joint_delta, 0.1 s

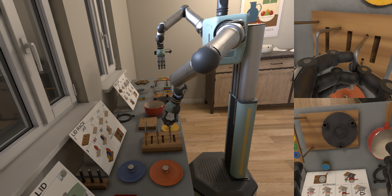R joints -30 128 21 121 -61 20 53, 439 -370 377, 0 0 -100, 0 100 0, 126, tips 0 -75 145, 23 74 147, 0 74 147, -23 74 147. L joints 76 59 -115 126 -48 -47 145, 425 255 149, 39 1 -92, -92 -4 -39, 0, tips 0 18 144, 23 6 135, 0 13 119, -23 6 135. Torso joints 851. Base. Camera 413 1145 686, 12 -92 -37, -99 -8 -11

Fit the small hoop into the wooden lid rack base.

L492498499492513498489501t500480491i500506496m500505500r500506495 B500500500
